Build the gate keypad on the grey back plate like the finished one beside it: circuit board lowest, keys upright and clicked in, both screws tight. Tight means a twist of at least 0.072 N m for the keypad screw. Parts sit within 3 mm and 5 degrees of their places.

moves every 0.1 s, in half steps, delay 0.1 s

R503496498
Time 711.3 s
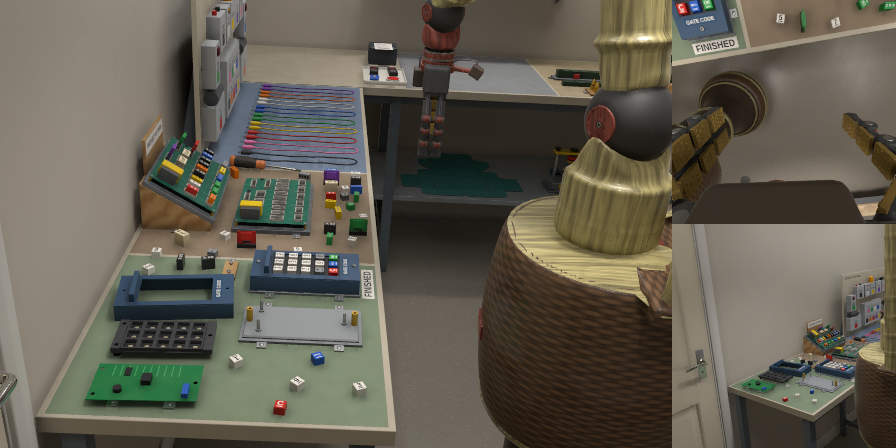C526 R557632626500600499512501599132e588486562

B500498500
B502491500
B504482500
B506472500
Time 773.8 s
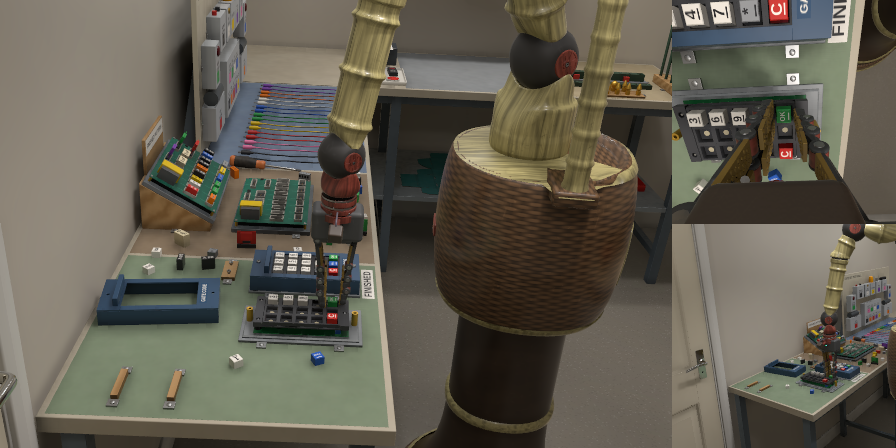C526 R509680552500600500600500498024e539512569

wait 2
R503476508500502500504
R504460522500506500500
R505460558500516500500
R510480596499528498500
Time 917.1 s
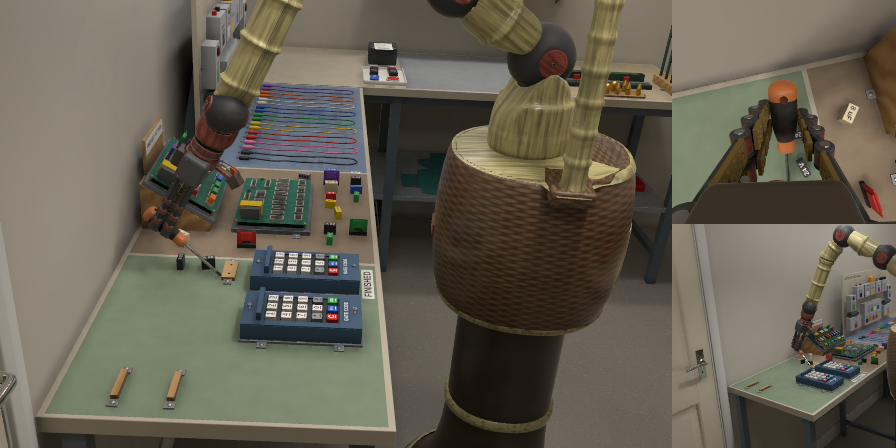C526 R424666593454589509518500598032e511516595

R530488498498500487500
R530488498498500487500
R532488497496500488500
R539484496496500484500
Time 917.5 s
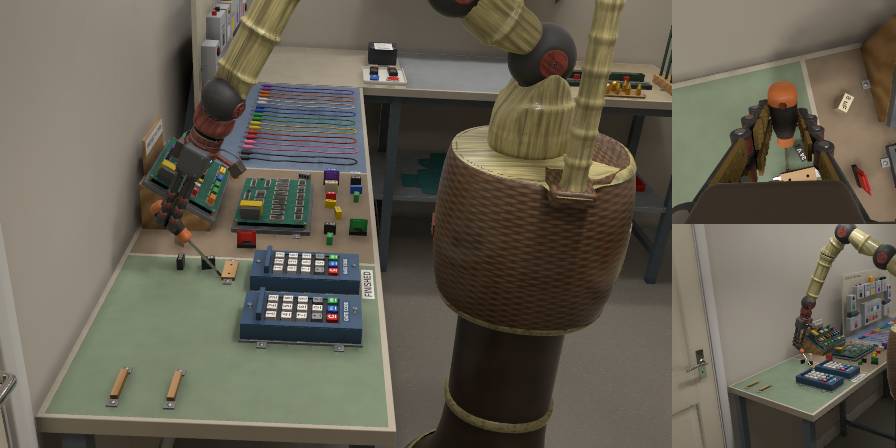C526 R427663592461592508518499598032e513512595

R550478494495500479500
R554480493495500476500
R547490493497500482500
hold
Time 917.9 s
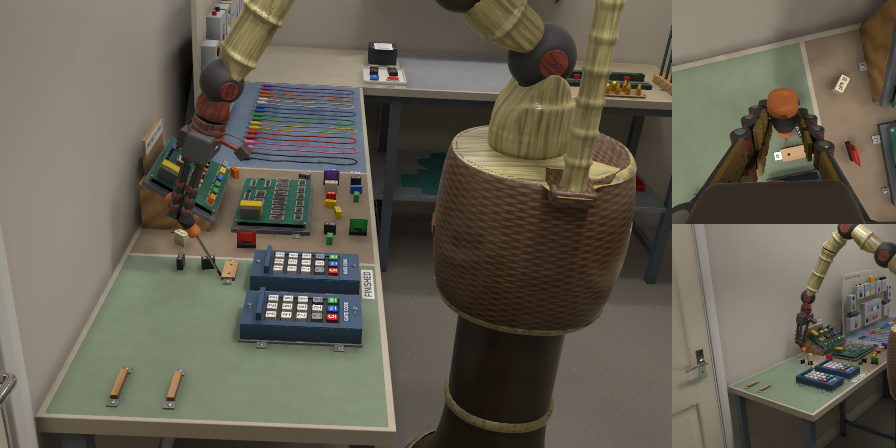C526 R434657591472596505518500598032e517508596

R517508500
hold
R511512502501502494504
hold
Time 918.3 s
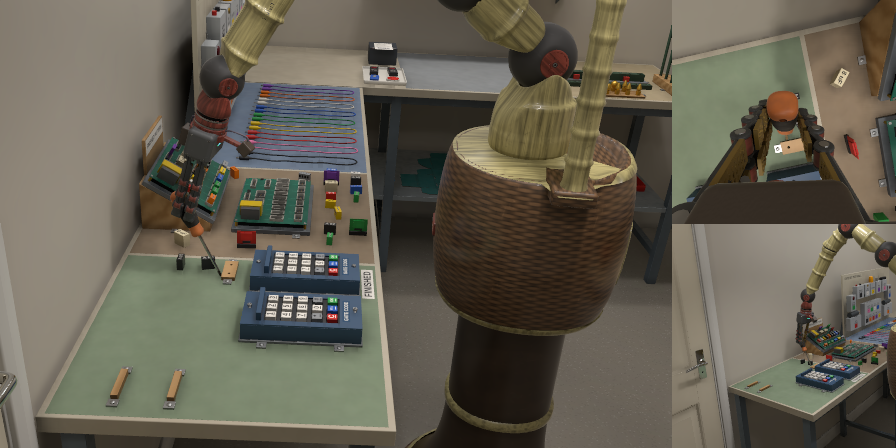C526 R435656590473596505518499598031e518507595

R514510502499500496500
hold
hold
hold
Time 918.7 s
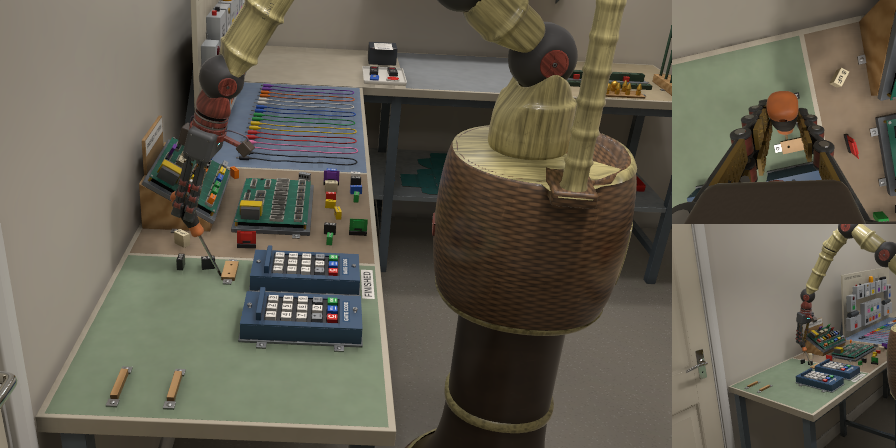C526 R435656590473596505518499598031e518507595

R511500502501500494490
R511498502
R511498502500500497500
hold
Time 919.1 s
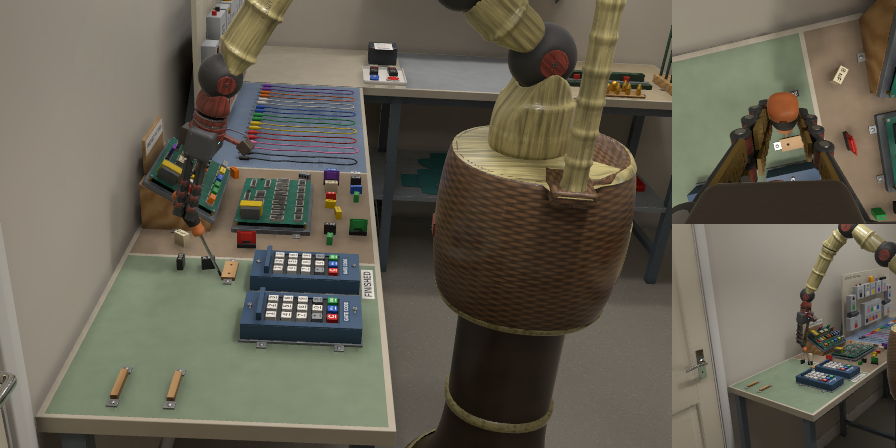C526 R436656590475597506518499598031e518506595

R507500503
hold
hold
hold
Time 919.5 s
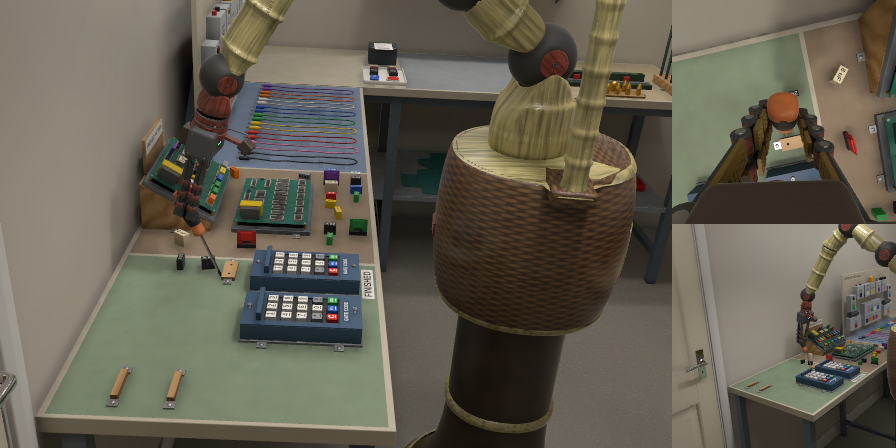C526 R436656590475597506518499598031e518506595

hold
R502484499501500502500
R498468497502500503500
R493452493502500506500
R496452495501500509500
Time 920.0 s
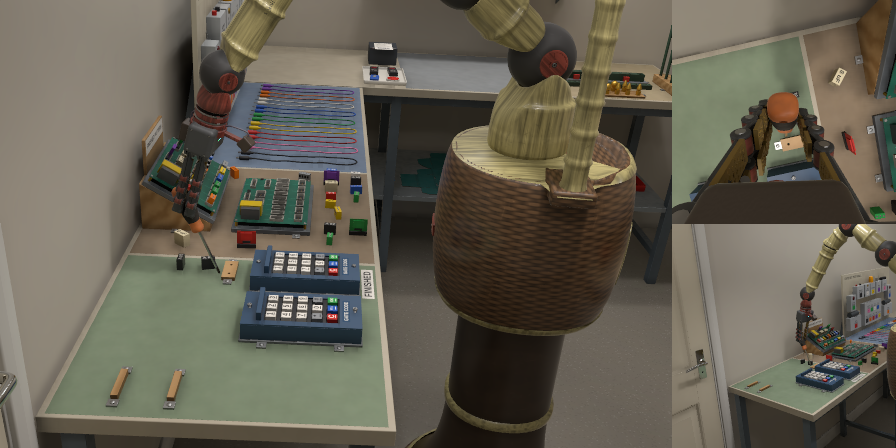C526 R435653590473596507518498598031e520505595

R509462499501500514500
R521474502500500517500
R525484504499500516500
R520490503498498514500
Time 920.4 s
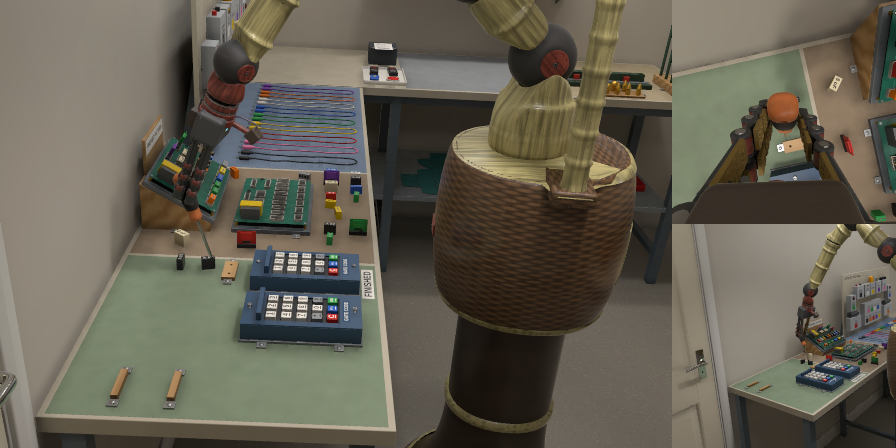C526 R437646589464593507518500598031e525499595

R516494506498500511500
R517494503500500510500
R517494503500500510500
R518494504499500508500
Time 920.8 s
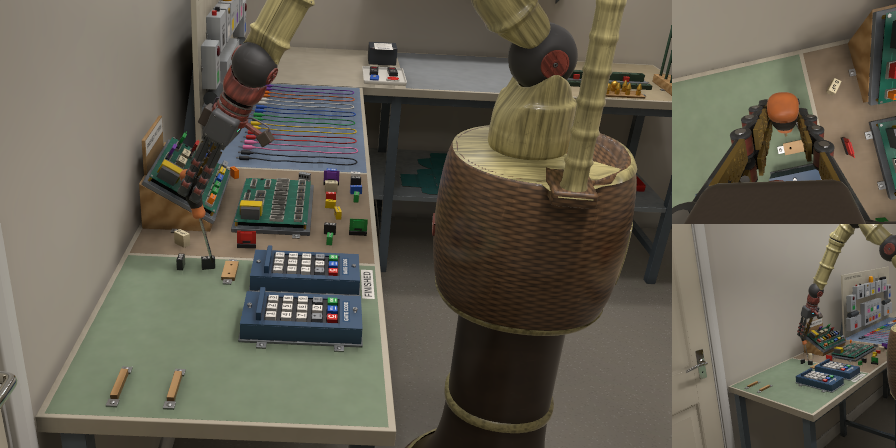C526 R440645590457590506518502598031e528496595

R518498504496498508500
R517498507496498508500e504504505
R519500509499500508500e501504504
R516496506497500510500e497502502
